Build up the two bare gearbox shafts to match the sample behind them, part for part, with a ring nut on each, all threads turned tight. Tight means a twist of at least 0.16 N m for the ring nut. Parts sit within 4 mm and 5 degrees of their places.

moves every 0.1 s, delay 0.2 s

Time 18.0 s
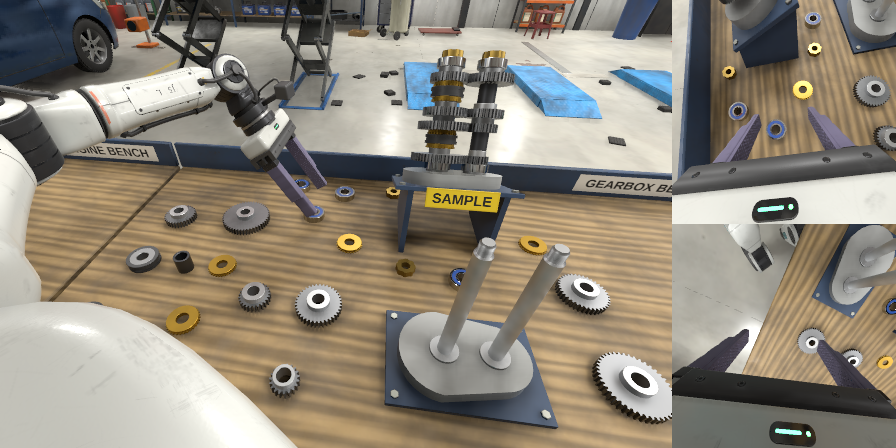C540 R598573278500600499490501599128e618522209 L493599388554583489481499402088e417539333 E540540

R526506532501517500500 L499503504501501500500e503500502
R526509530501517499500
R525511529501517499500
R520510525501514499500
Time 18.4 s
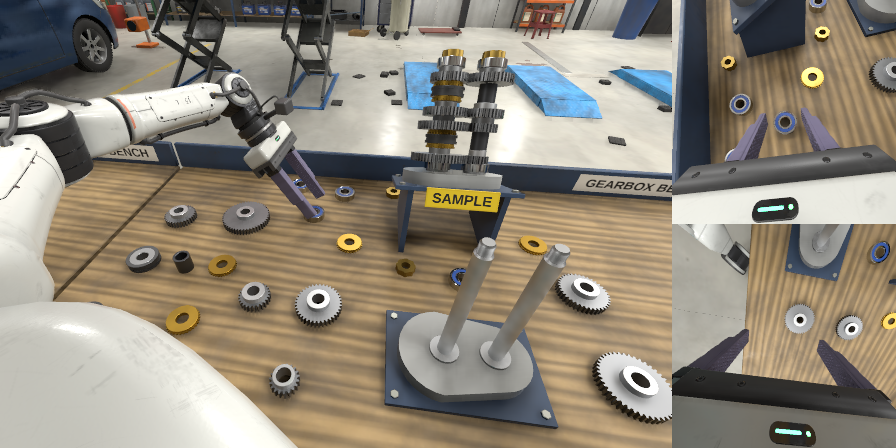C540 R608574290499600499513501599128e616522217 L492603392554583488478500402064e419539335 E540540

R515508518501510499500
R508505510501505499500
hold
hold
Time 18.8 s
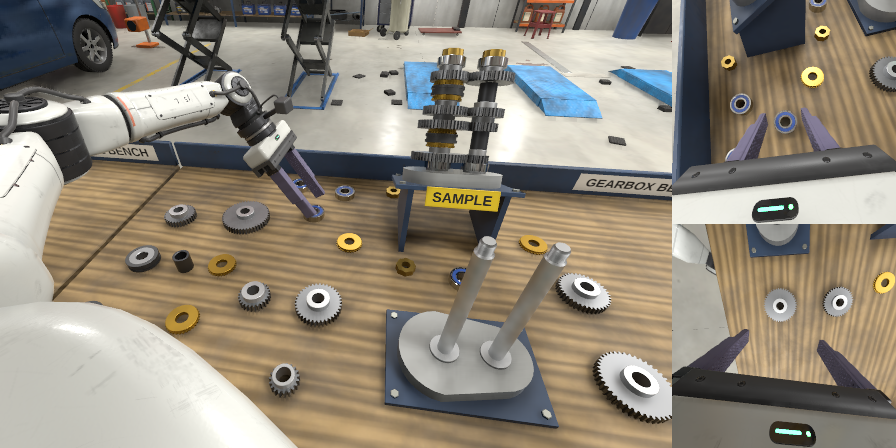C540 R617578301499600499535501594128e610524228 L492603392554583488478500402064e419539335 E540540

hold
L500507500
L501513500
R500500500 L501514500
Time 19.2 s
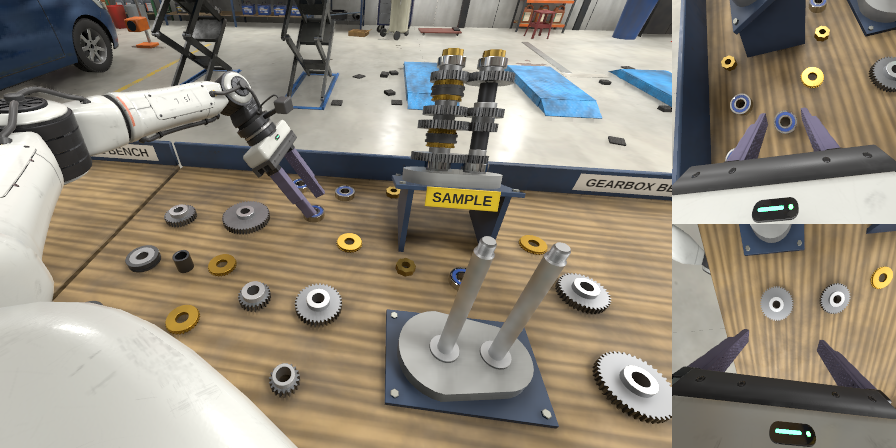C540 R618578301500600500535500594128e611524227 L492603392554583488478500402064e419539335 E540540

L500510500
hold
hold
L500500500500500500460
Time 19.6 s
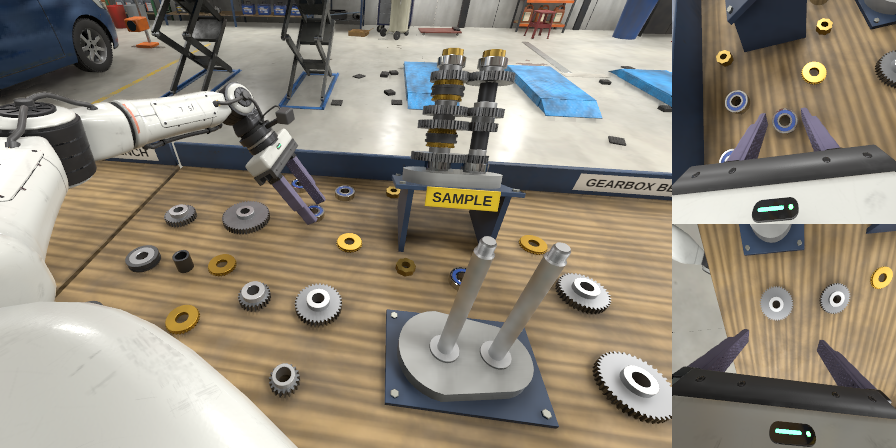C540 R618578301500600500535500594128e611524227 L492608392554583488478500402064e420540335 E540540

L500500500500500500460
L500500500500500500460
hold
L500500500500500500460
L500500500500500500490
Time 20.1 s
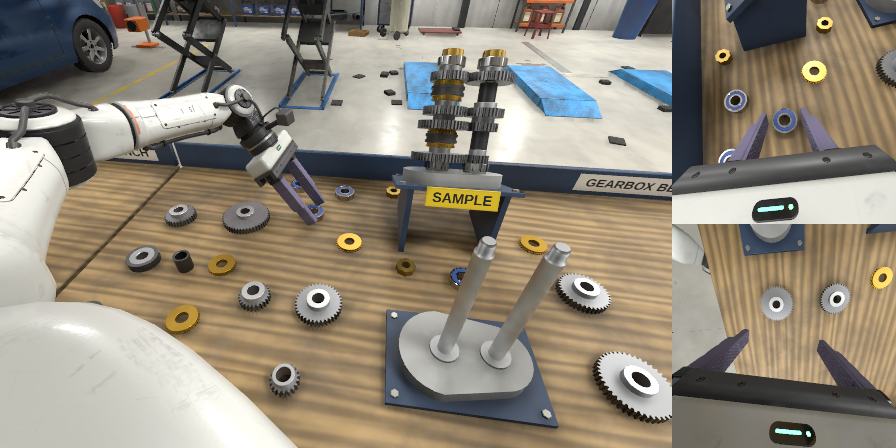C540 R618578301500600500535500594128e611524227 L492608392554583488478500402050e420540335 E540540

L500500500500500500490
L500500500500500500490
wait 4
L500487500
L500474499
L503466493
L507464486
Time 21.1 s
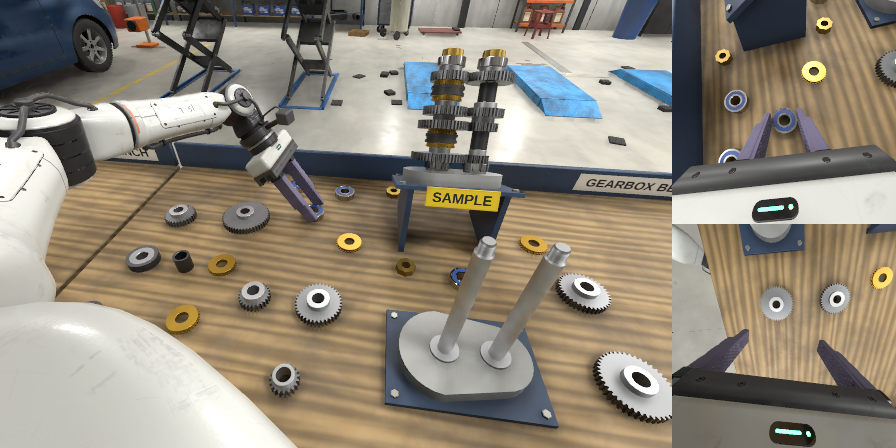C540 R618578301500600500535500594128e611524227 L493605392555583488479500402047e419539335 E540540

L512465475500502500500
L517467466499503500500
L519468462499503499500
L519468461500503499500
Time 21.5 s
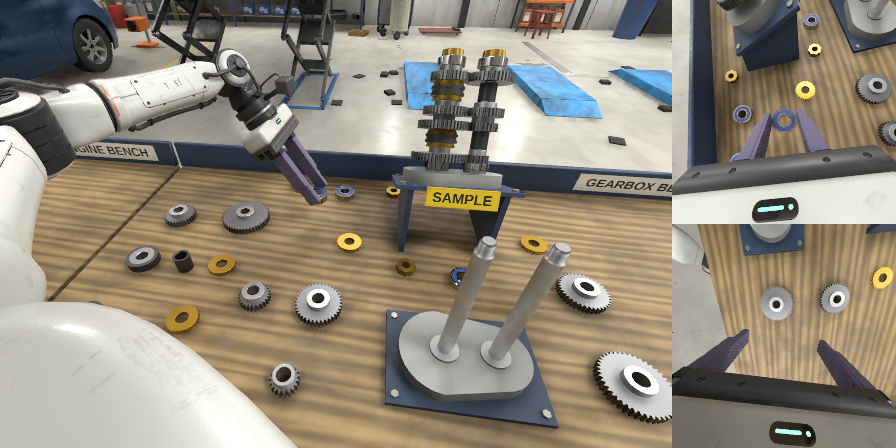C540 R618578301500600500535500594128e611524227 L495591386554583488478501403047e415536333 E540540

L518468461499503500500
L519468461499503500500
L519469461499503499500
L519469462499504499500
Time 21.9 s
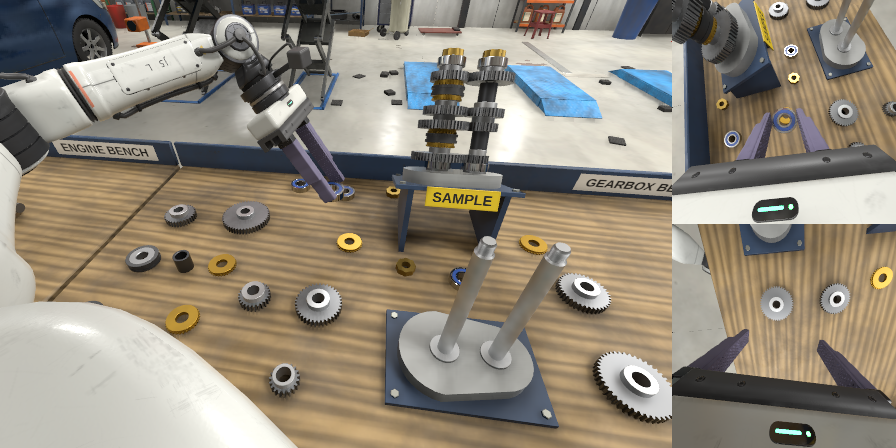C540 R618578301500600500535500594128e611524227 L503578369554583486474501403047e411534330 E540540

L519468462499504500500
L519468461500503500500
L519469461500503500500e508488504
L519470461499503500500
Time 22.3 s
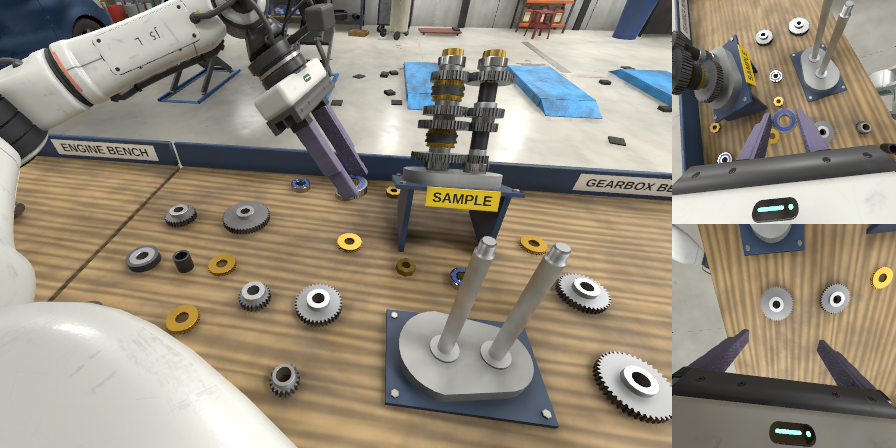C540 R618578301500600500535500594128e611524227 L512564352553583483469500405047e412531331 E540540

L520473459499503500500
L521478457500503499500
L522484456500503499500
L522489456499503500500
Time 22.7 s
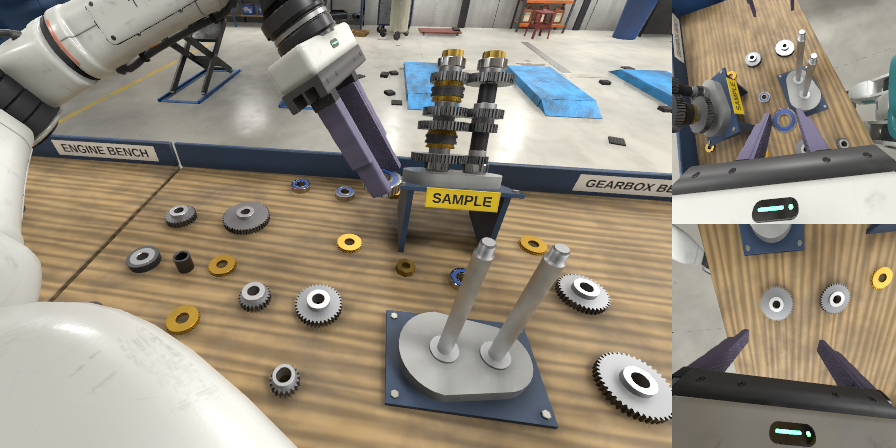C540 R618579301500600500535500594128e611524227 L521550333552583481465500406047e420525334 E540540

L519495462499503500500e517488505
L514499471
L507500484
hold
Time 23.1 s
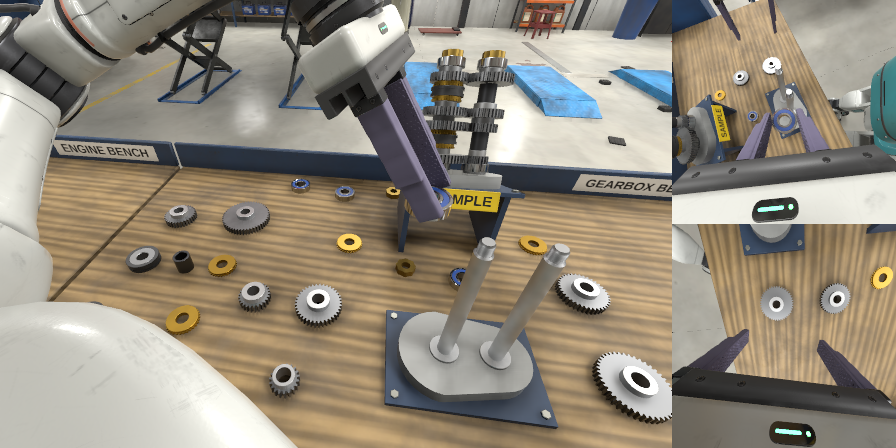C540 R618579301500600500535500594128e611524227 L529547317551583479462500408047e426521336 E540540

hold
hold
hold
hold
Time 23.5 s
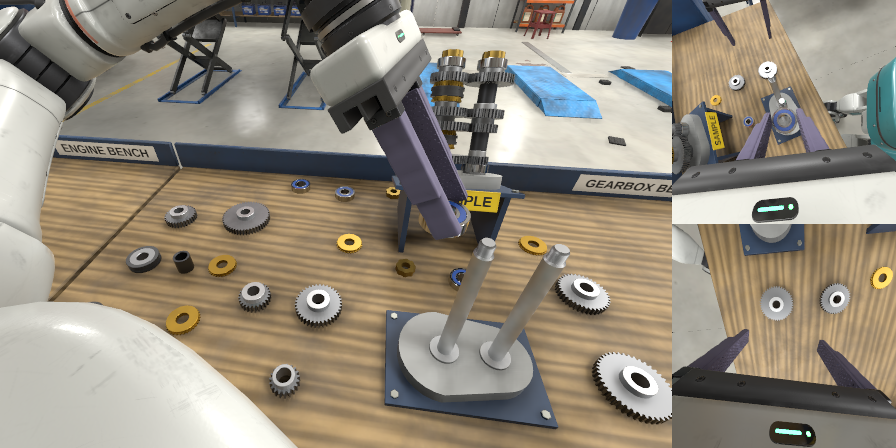C540 R618579301500600500535500594128e611524227 L531547312551583478462500408047e428520337 E540540

hold
L510500497
L520501493
L525502491
L524504491
L515508494500500499500
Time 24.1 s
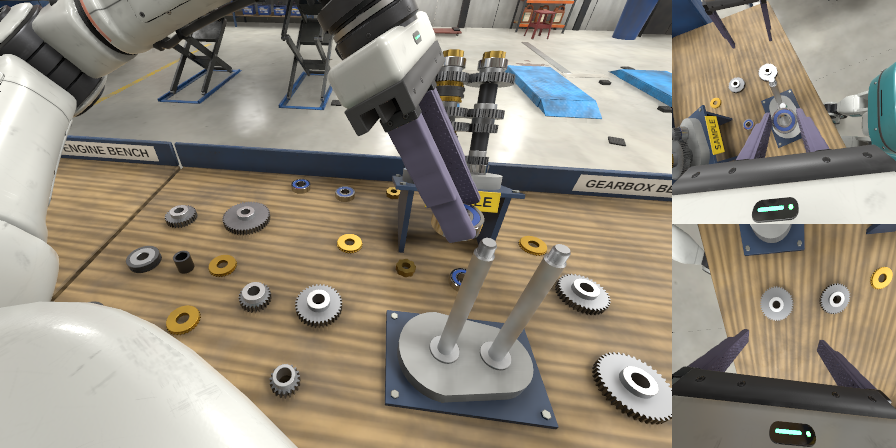C540 R618579301500600500535500594128e611524227 L535547311551583478461500408047e432519338 E540540

L506513498
L501516500
L499517500
L499520500
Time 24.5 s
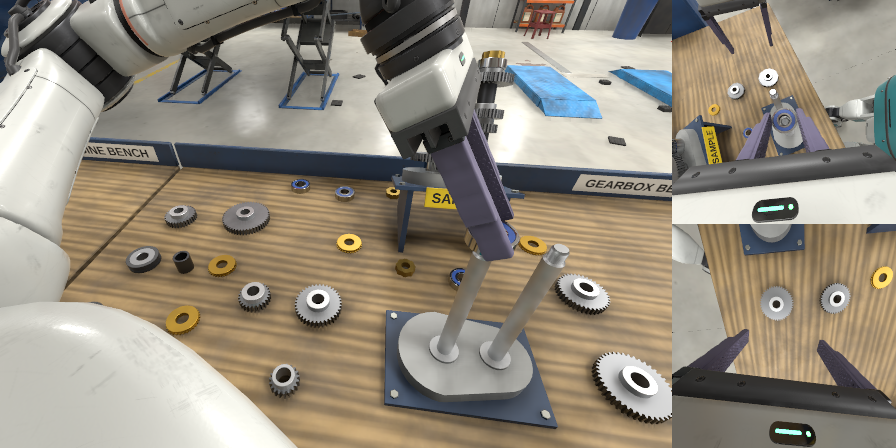C540 R618579301500600500535500594128e611524227 L542552309552583478461500408047e438520339 E540540

L500527501
L500533501e495509500
L500537500
L500540500
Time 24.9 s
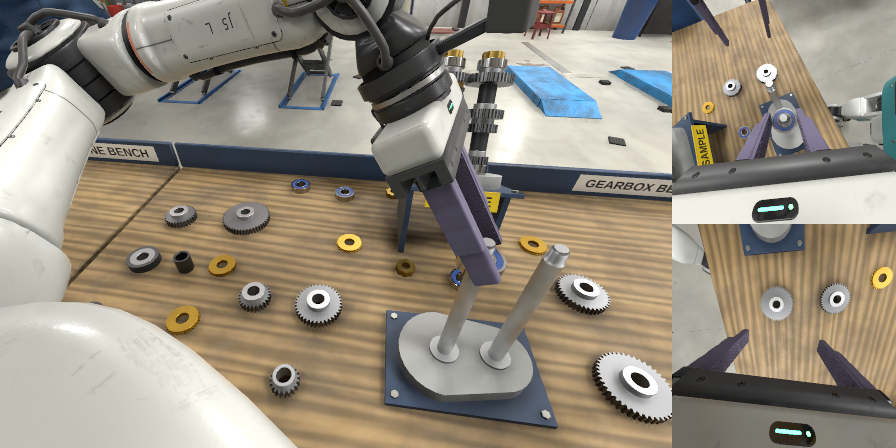C540 R618579301500600500535500594128e611524227 L542560308552583478461500408047e436523340 E540540

L500541501
L500541501
L500541500
L500540500
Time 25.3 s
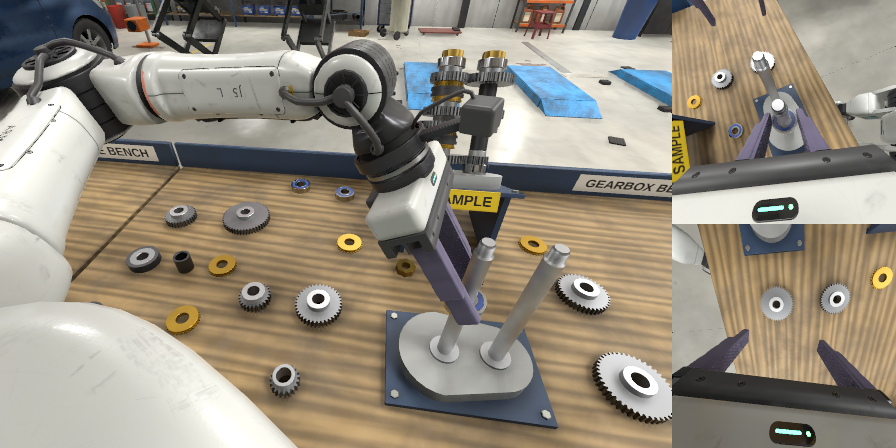C540 R618579301500600500535500594128e611524227 L542580308552583478461500408047e434531340 E540540

L500537501
L500529501e502508501
L500520500500500500510
L500510500501500500508
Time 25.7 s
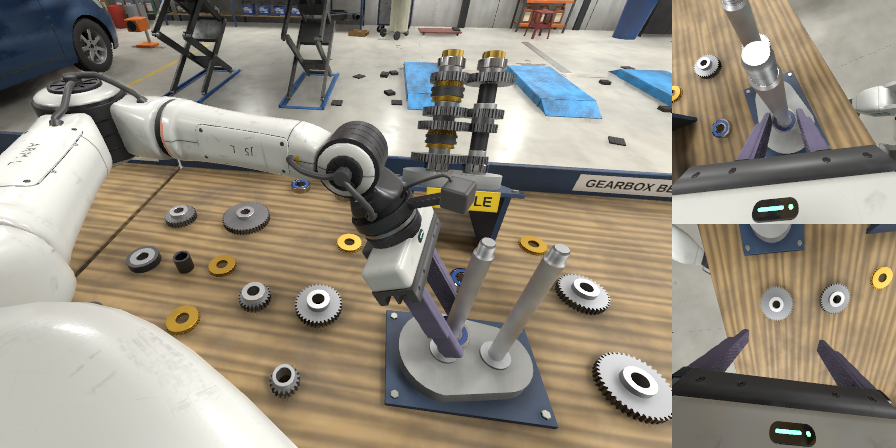C540 R618579301500600500535500594128e611524227 L542595308552583478461500408047e434536340 E540540

hold
L500501500500500501500
hold
hold
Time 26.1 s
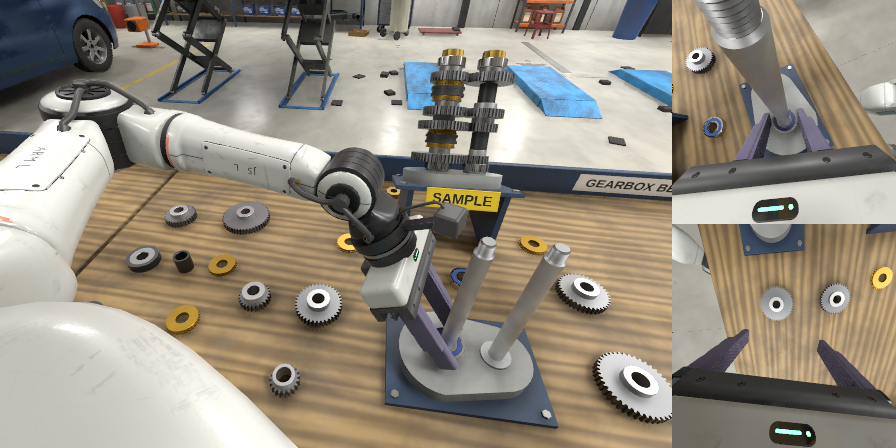C540 R618579301500600500535500594128e611524227 L542600308552583479461501408057e434537340 E540540

L500499500
hold
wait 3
L489494506
L478489515500499500509
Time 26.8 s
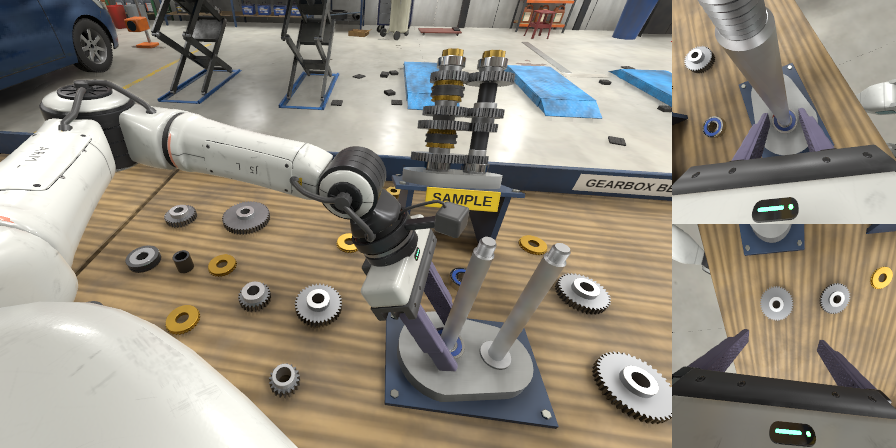C540 R618579301500600500535500594128e611524227 L542600309552583478461500408055e434537340 E540540

L472487526500497500500
L472488535500495500500
L477491543500493500500
L483495547500491500500
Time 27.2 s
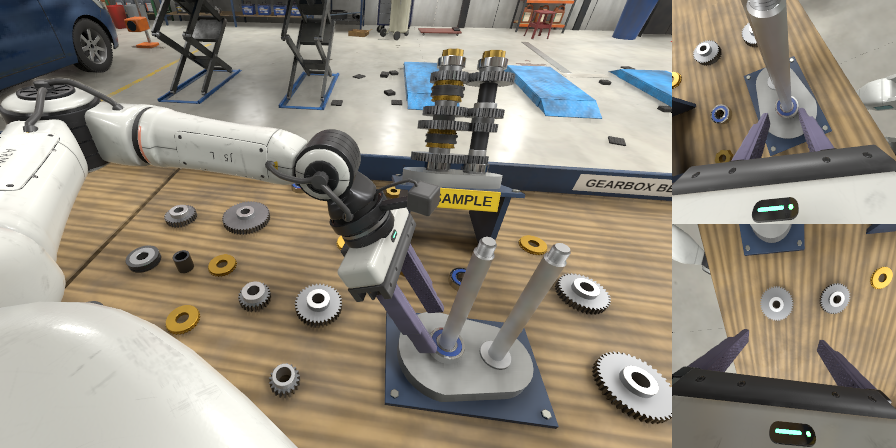C540 R618579301500600500535500594128e611524227 L533595317552583480464500407064e421536336 E540540

L488498550500490501500
L489499551500490501500
L490499551500490500500e496498499
L490499551500490500500e499497500
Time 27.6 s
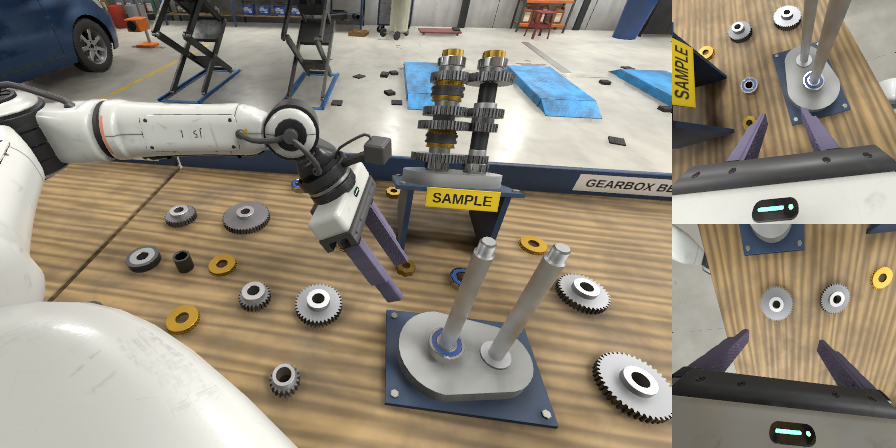C540 R618579301500600500535500594128e611524227 L526593335554583486475500403064e415536333 E540540

L490499551501490500500e501499501
L489499551501490500500e503500502
L489499551501489500500e505500503
L490499551500489500500e508500505
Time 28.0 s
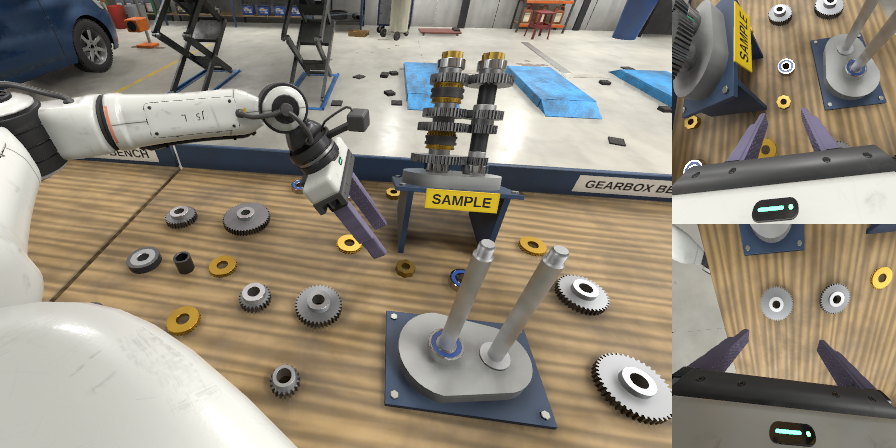C540 R618579301500600500535500594128e611524227 L521593360556583495491500400064e415536333 E540540

L489499551500490500500e511500506
L489499551501490500500e512500507
L489503551501489501500e514501508
L490508550501489501500e517501508
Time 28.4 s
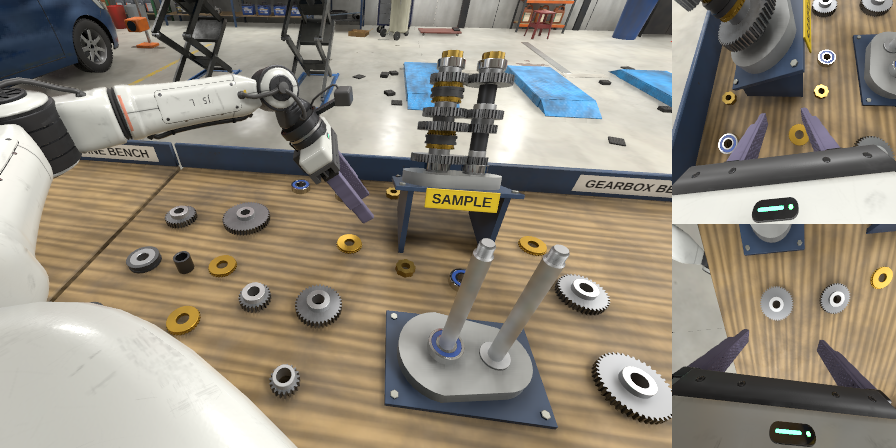C540 R618579301500600500535500594128e611524227 L516593382556583503507499400064e419536335 E540540

L490515549501489500500
L491520545501489500500
L493521535501491500500
L495518524501493500500
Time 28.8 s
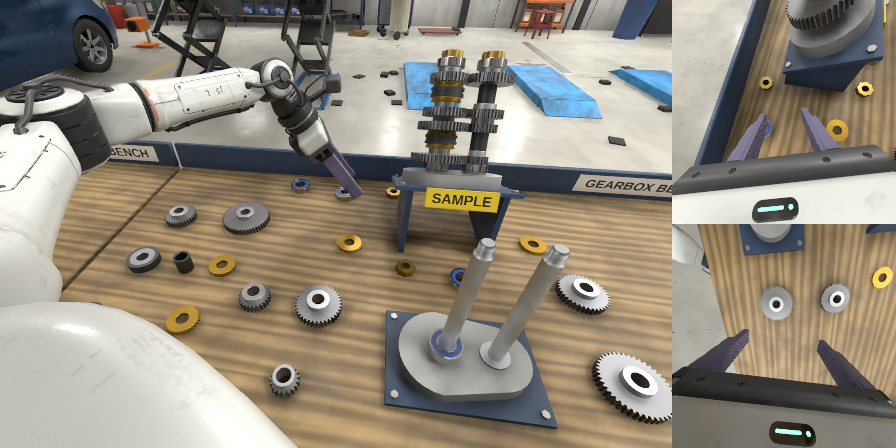C540 R618579301500600500535500594128e611524227 L512596401555583511520499402064e426537338 E540540

L497511513
hold
hold
hold
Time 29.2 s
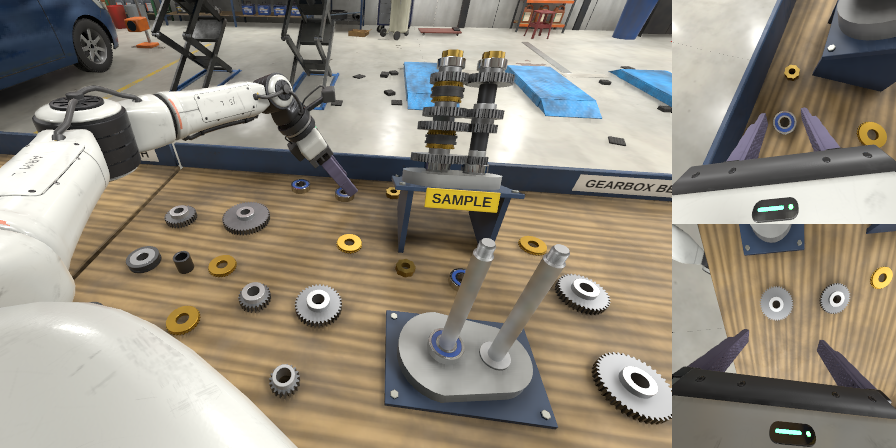C540 R618579301500600500535500594128e611524227 L510603413554583517530500405064e432540340 E540540

hold
hold
hold
L500507500
L500513500
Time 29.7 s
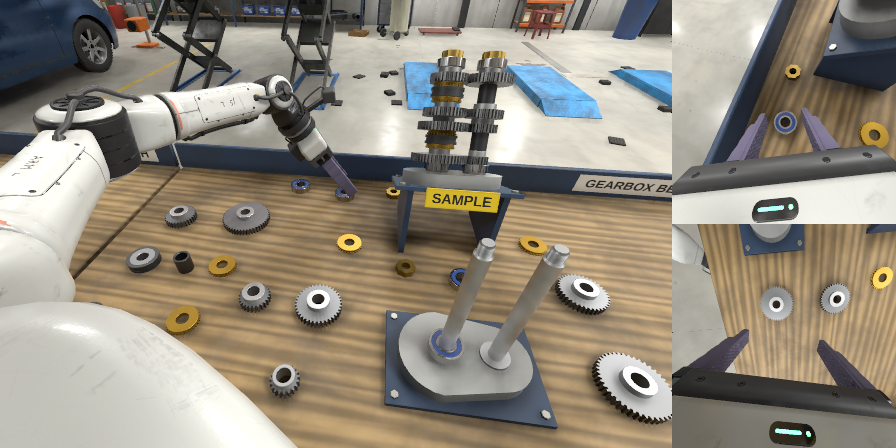C540 R618579301500600500535500594128e611524227 L510603413553583517530500405064e432540340 E540540

L500514500
L500510500
L500505499
hold
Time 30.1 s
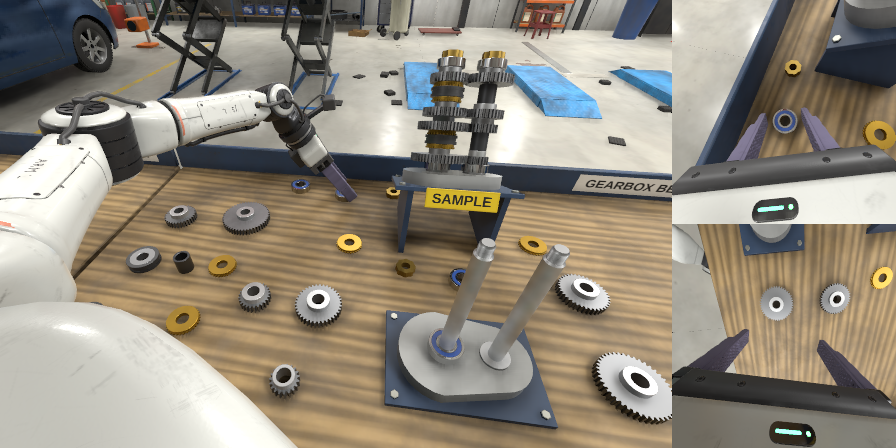C540 R618579301500600500535500594128e611524227 L510608413553583517530500405064e432542339 E540540

hold
L500500500500500500460
L500500500500500500460
L500500500500500500460
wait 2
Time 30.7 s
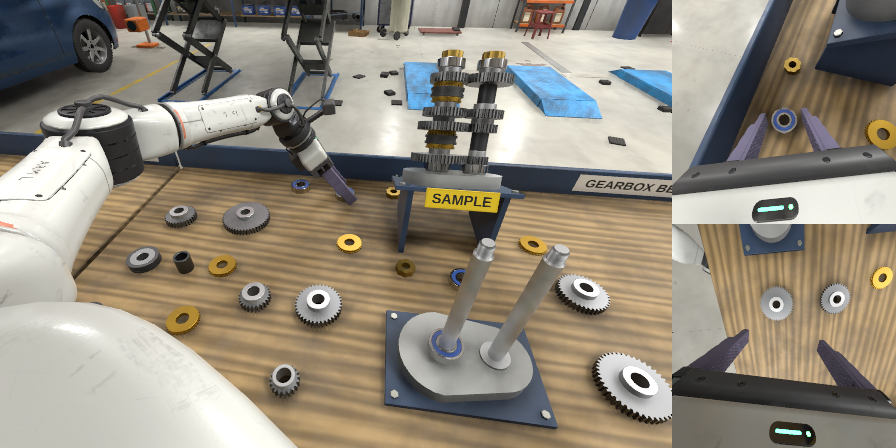C540 R618579301500600500535500594128e611524227 L510609412553583517530500405064e432542340 E540540

L500500500500500500460
L500500500500500500490
L500500500500500500490
L500500500500500500490
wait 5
L491491497
L482482494
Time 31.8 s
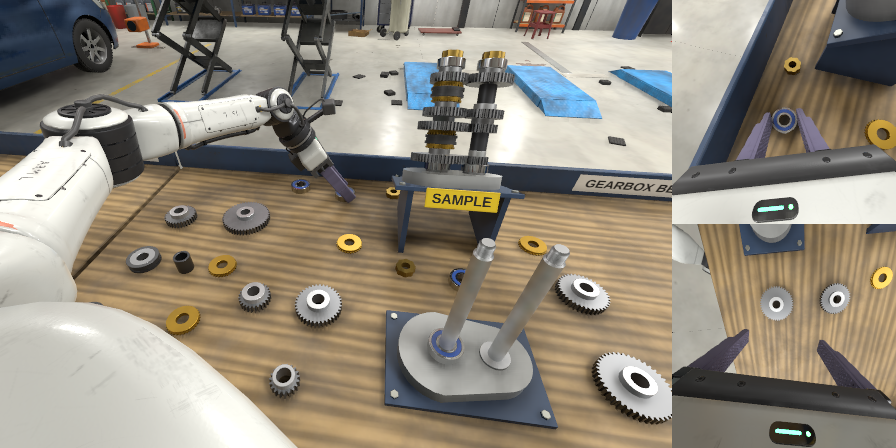C540 R618579301500600500535500594128e611524227 L510609412553583517530500405046e432542339 E540540

L478475491500499500500
L481473487500498500500
L495471478500496500500
L510470469499494500500
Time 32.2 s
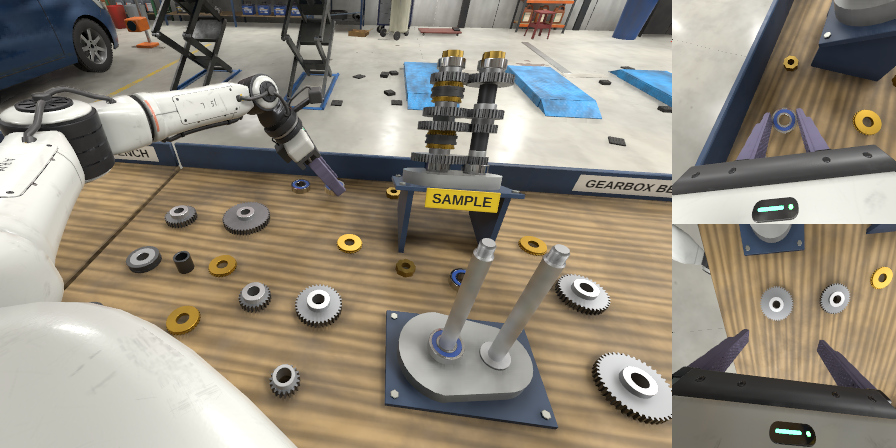C540 R618579301500600500535500594128e611524227 L503601409553583518532500405046e425539337 E540540

L519471464499493500500
L521471463499492500500
L522472463500492500500
L522472462500492500500
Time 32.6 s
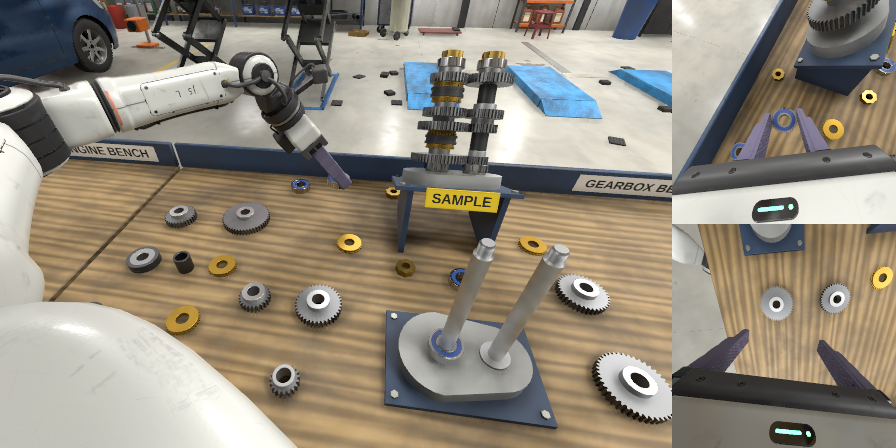C540 R618579301500600500535500594128e611524227 L508587394550583524542501409046e414534332 E540540

L523472462499492499500e505490502
L523471463499492499500e509487504
L522472463499492500500
L522472463499492500500
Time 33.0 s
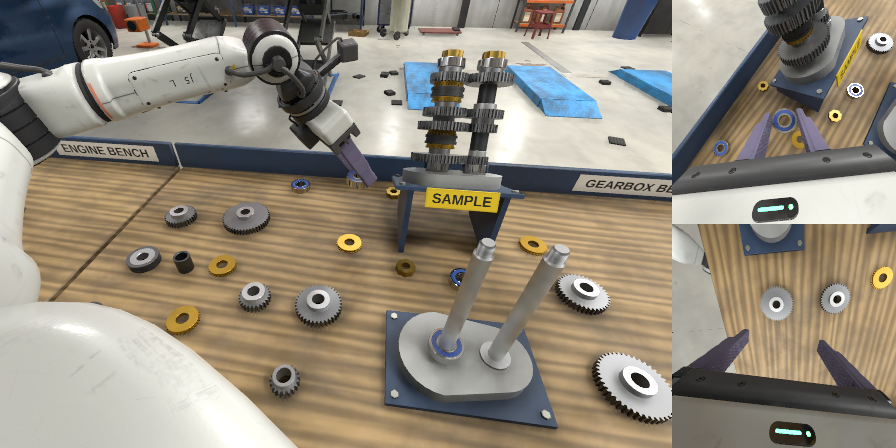C540 R618579301500600500535500594128e611524227 L517576380548583529552501414046e415532332 E540540

L522472463499492500500
L522471463500492500500
L522472463500492500500
L522472463500492500500e533475506
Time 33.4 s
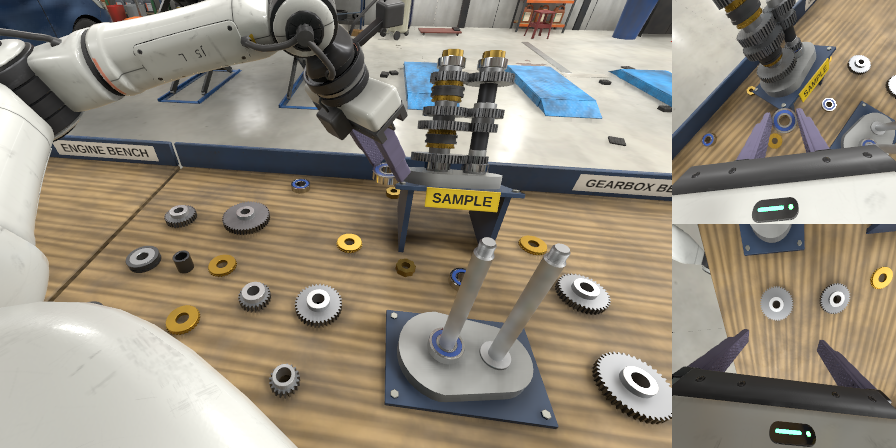C540 R618579301500600500535500594128e611524227 L527562361543583536563501422046e425524336 E540540

L523475461499492500500e537471503
L524477460499491500500
L524482459500491500500
L525487458500492499500
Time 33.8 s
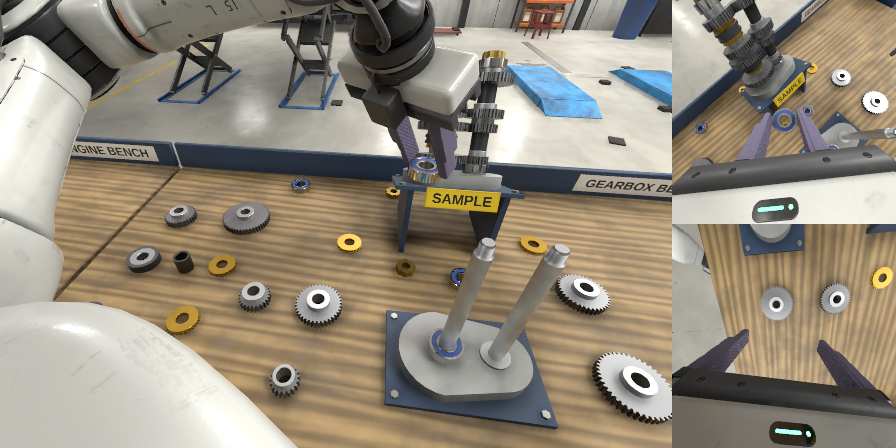C540 R618579301500600500535500594128e611524227 L536552347539583540571500430046e437515338 E540540

L526492457500492499500
L526496456500492500500
L526500455500492500500
L525501457499492500500e548481478
